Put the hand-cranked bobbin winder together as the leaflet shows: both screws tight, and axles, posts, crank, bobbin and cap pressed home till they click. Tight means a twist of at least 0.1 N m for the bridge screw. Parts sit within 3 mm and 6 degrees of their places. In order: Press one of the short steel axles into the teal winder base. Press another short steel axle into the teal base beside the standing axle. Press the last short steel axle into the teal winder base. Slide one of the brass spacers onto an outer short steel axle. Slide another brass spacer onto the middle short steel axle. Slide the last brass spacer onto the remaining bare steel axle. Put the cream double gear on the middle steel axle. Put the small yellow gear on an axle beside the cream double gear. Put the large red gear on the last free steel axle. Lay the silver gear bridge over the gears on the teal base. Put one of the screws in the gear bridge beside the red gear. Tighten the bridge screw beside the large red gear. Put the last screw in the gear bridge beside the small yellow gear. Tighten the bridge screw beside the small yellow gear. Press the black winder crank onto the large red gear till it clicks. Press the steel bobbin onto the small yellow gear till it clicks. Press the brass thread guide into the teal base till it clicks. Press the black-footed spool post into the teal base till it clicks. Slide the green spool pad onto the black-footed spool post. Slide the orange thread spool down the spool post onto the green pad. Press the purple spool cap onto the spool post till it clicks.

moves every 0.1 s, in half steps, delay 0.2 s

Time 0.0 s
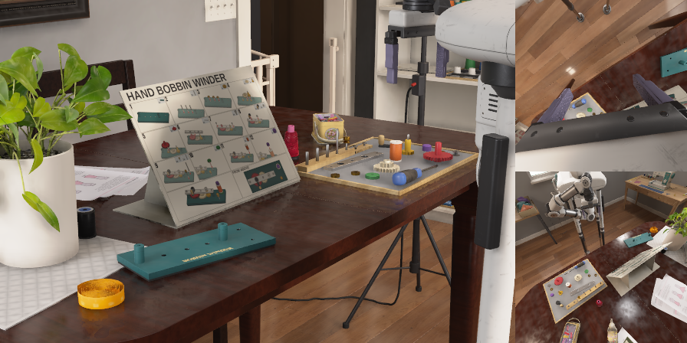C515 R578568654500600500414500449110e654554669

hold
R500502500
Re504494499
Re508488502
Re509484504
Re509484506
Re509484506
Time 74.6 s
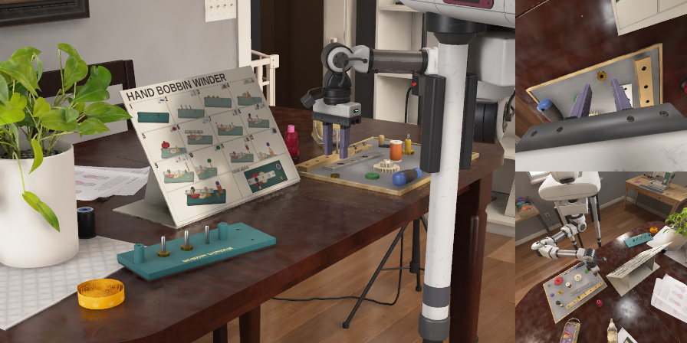C515 R548632743500600500428501569036e637579747

R498544500
R500534500
R500520500
hold
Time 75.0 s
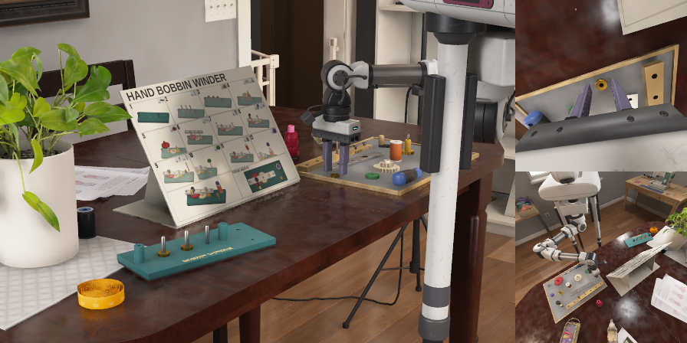C515 R548641743500600500428500569036e637583748

hold
R500500500500500500464
hold
hold
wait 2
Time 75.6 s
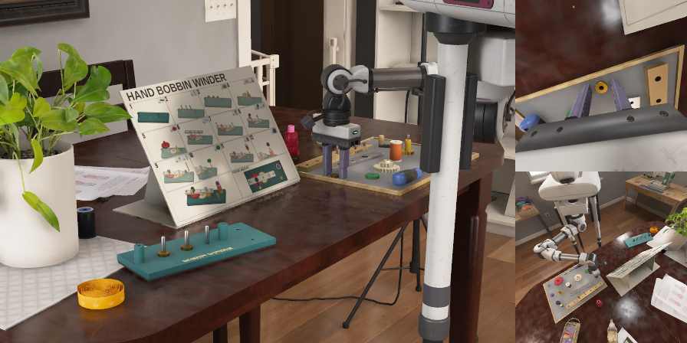C515 R548642743500600500428500569032e637584748

hold
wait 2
R498474498
R497446493
R486424477e485466503
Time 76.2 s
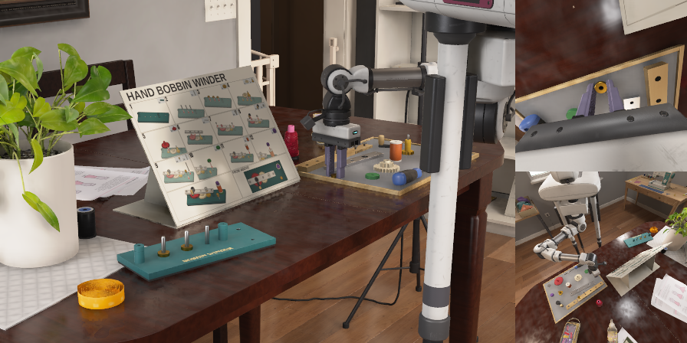C515 R548642743500600500428500569021e637583748

R476418458500498500500e468462506
R466416444500496500500e454456507
R462424435
R454446424498496500500
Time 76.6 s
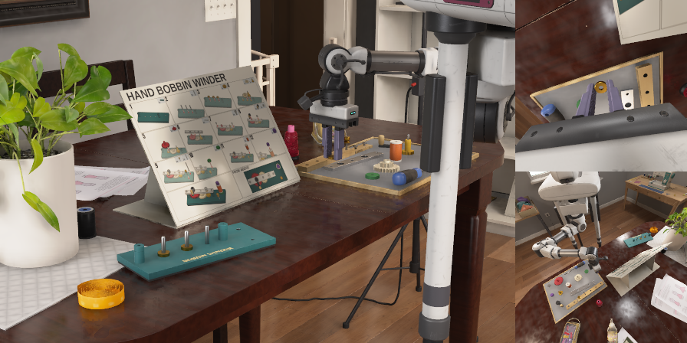C515 R544625737500600501427499569021e631574748

R448472412
R445490407500496500500
R444498405500494500500
R444500403500494500500
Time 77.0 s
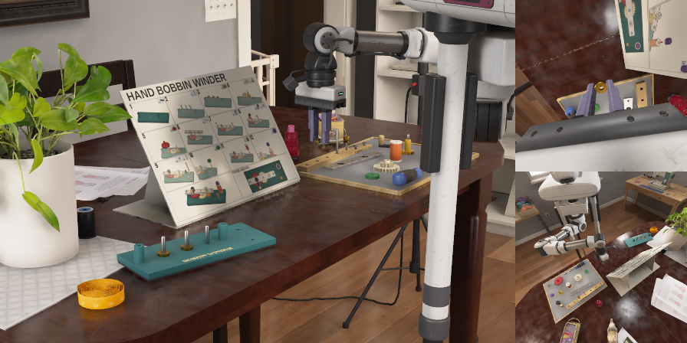C515 R534615720500600501426500567021e615567750

R444500403500494502500
R444500405
R444500405500496500500
R444500405500494500500
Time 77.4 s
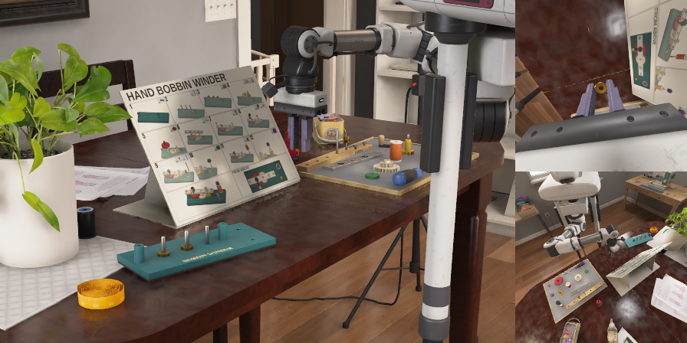C515 R522615699500600501423499563021e594562747

R444500405500494502500
R445500405498496502500
R445500405500496502500
R444502405500494502500
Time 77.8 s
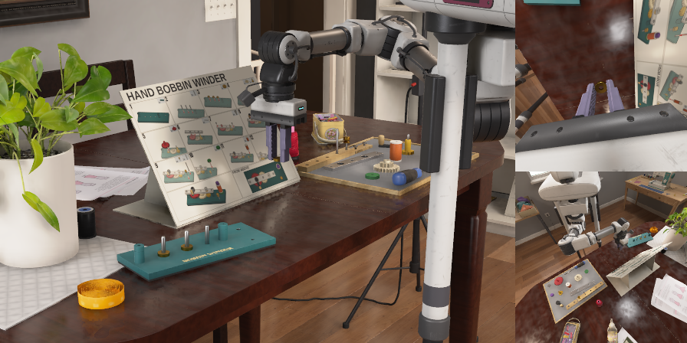C515 R509615678500600501420499561021e571559739

R444506405500494500500
R445514405500496500500
R445522407500496502500
R445526407500494502500
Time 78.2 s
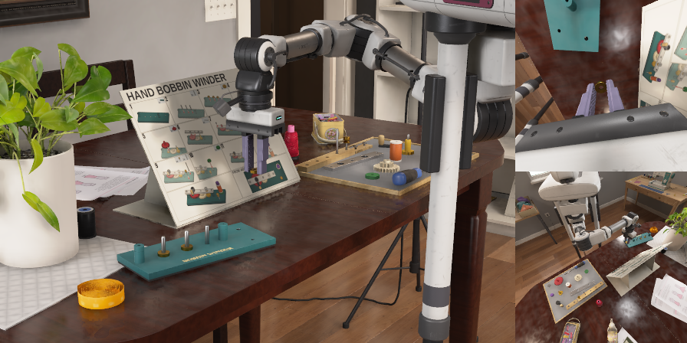C515 R497616658500600502418499558021e551558725

R447526408
R448526412500496502500
R451524419500496502500
R462518435500496502500
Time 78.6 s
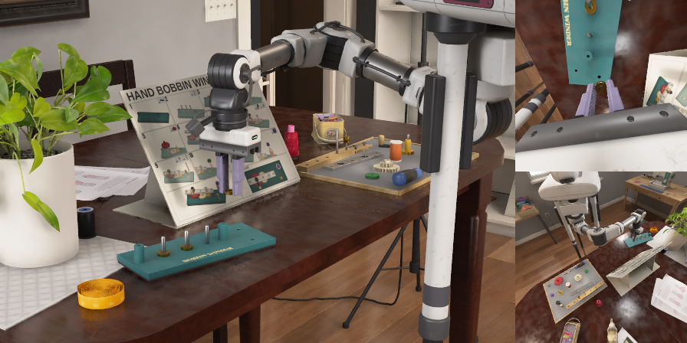C515 R485622638500600502417499555021e536561708

R472514456
R484508478
R495502493
hold
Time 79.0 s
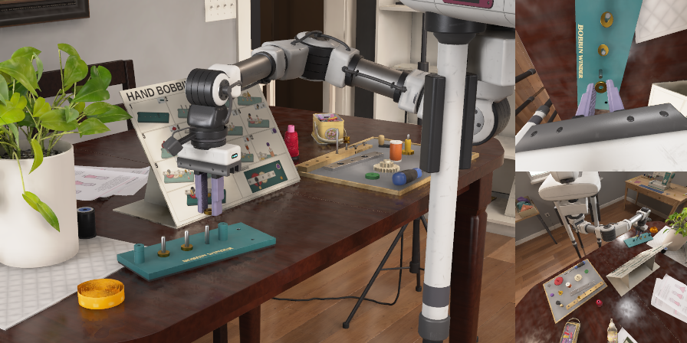C515 R478626625499600502415498553021e529564698

hold
hold
R500504500
R500510500
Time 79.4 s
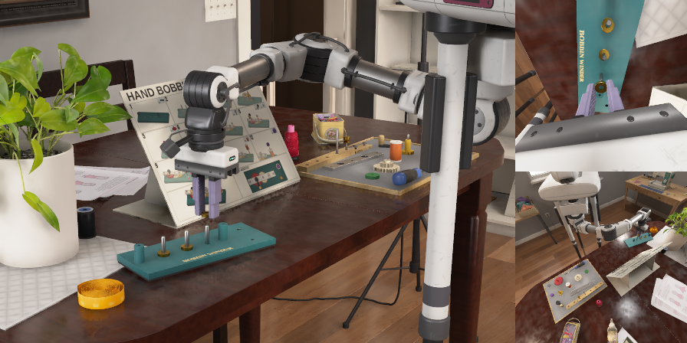C515 R478626625499600502415498553021e529564698

R500512500
R500512502
R500512502
R500512500
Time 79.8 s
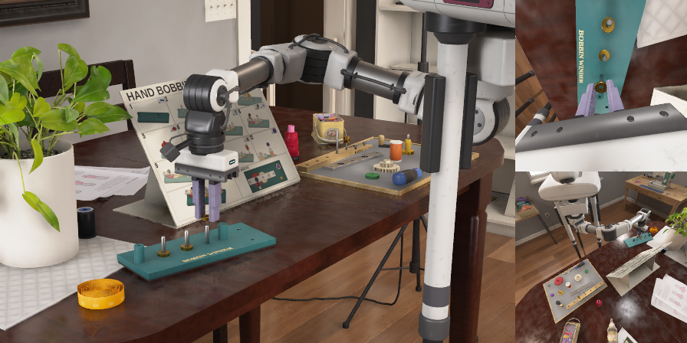C515 R478628625499600502415498553021e529565698

R500512500
R500512500
R500510500
R500510500
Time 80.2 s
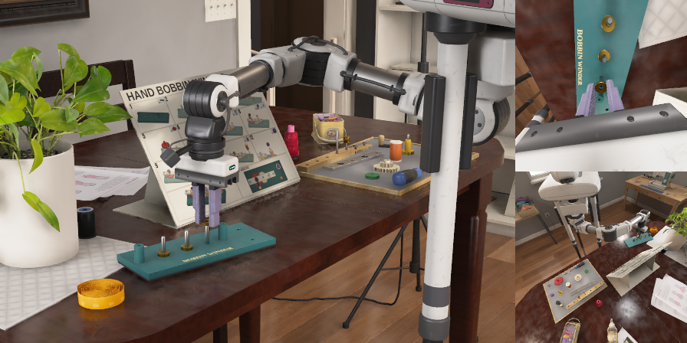C515 R478630625499600502415498553021e529566698

R500512500
R500512500
R500512500
R500512500
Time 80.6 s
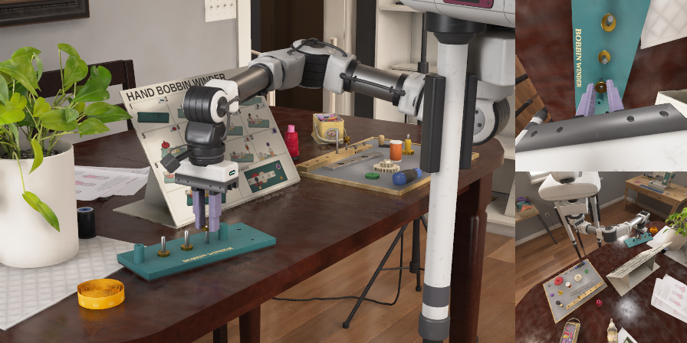C515 R478633625499600502415498553021e529567699

R500510500
R500510500
R500512500
R500512500
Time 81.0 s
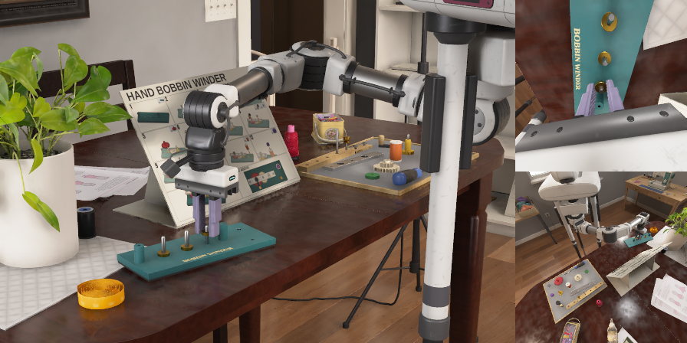C515 R478635625499600502415498553021e528568699

R500512500
R500512500
R500512500
R500512500
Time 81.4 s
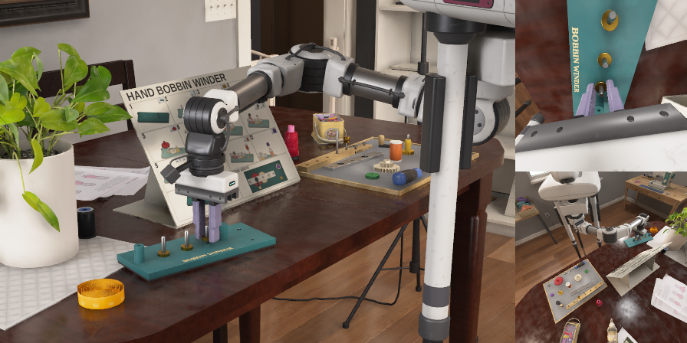C515 R478638625499600502415498553021e528570699

R500510500
R500508500
hold
hold
R500500500
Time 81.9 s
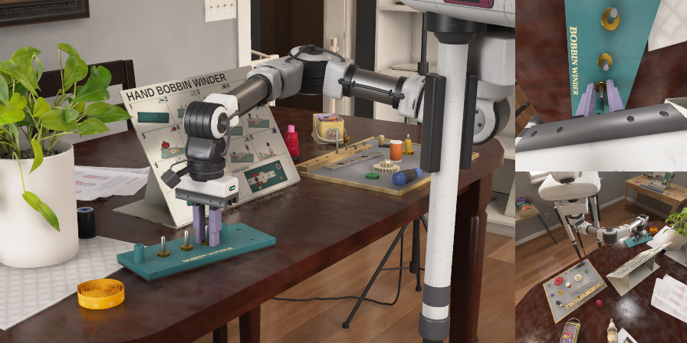C515 R477639625499600502415498553021e528570699

hold
hold
hold
hold
hold
R500502500500500500511
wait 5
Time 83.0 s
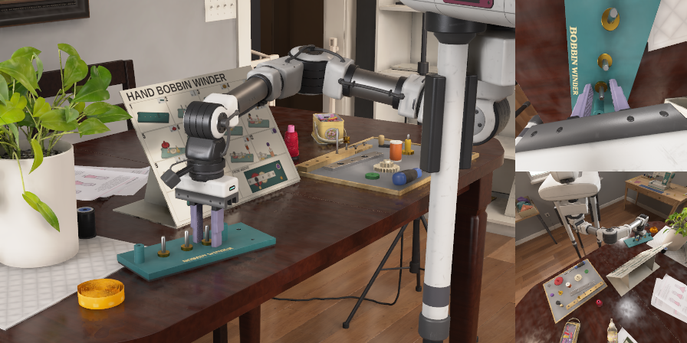C515 R477639625499600502415498553032e528570699

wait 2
R500476500
R501450504500500500515
R513430517500502500500
R528430534500506500500
R544444556498512500500
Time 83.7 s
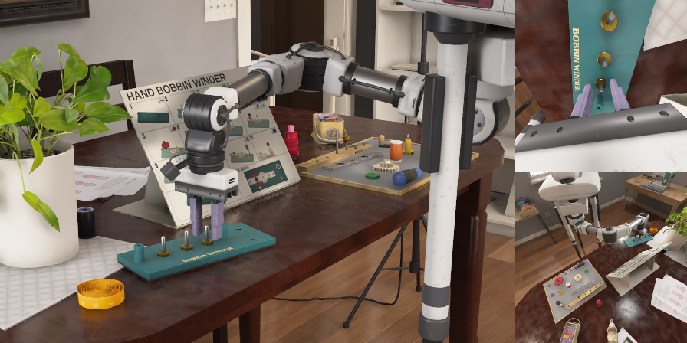C515 R478632626499600502415498553032e530566700

R556464575498516498500
R563472584500518498500
R563474584500518498500
R563476582500516498500
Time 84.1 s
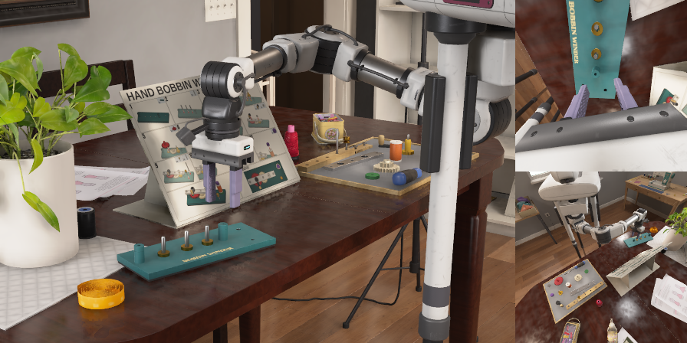C515 R488622639499600501421499561047e541559715

R565478582500516498500e575504574
R565486584500518498500e575526574
R564494586500518500500e582524569
R564498586500518500500
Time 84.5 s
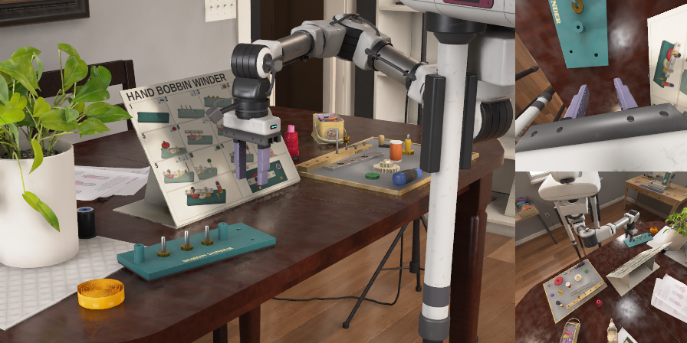C515 R502616657499600501429499570047e558559731

R567500585500518498500
R565502584498518498500
R565502584498518498500
R564500586500518498500
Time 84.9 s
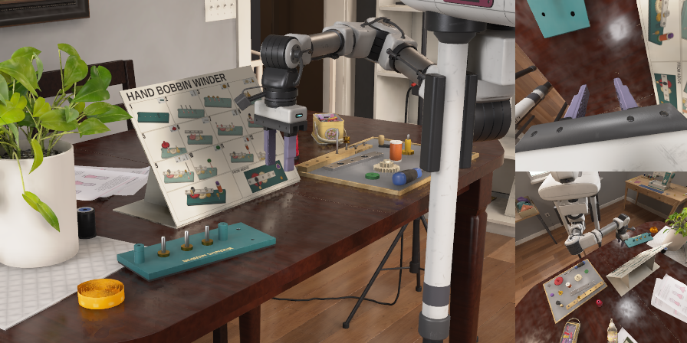C515 R516616675499600501439499579047e579561743

R565500584500518498500
R565500584500518500500e622502514
R565500584500518500500e620500504
R566500587500516498500e616510499
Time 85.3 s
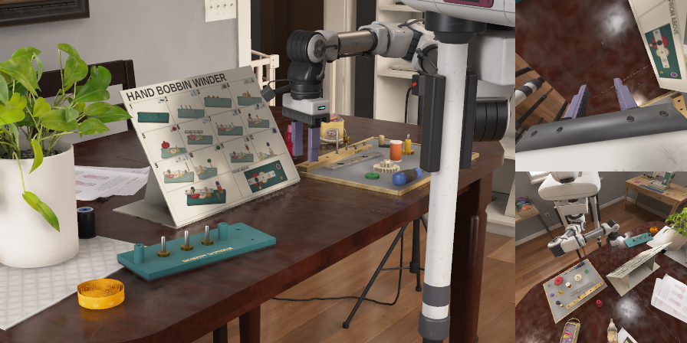C515 R530616693500600500451500587047e604563749

R564500586500516498500e609520493
R565502584500518500500
R565502584500518500500
R565508584502518498500
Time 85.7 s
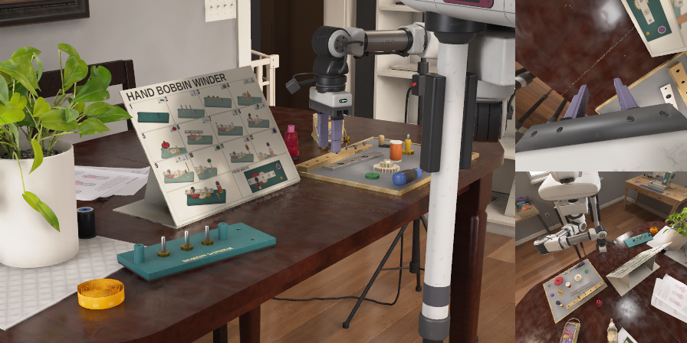C515 R544616712500600500462500593047e629567748

R563518582500518498500
R563524584500518498500
R563526584500516500500
R563526582502516500500
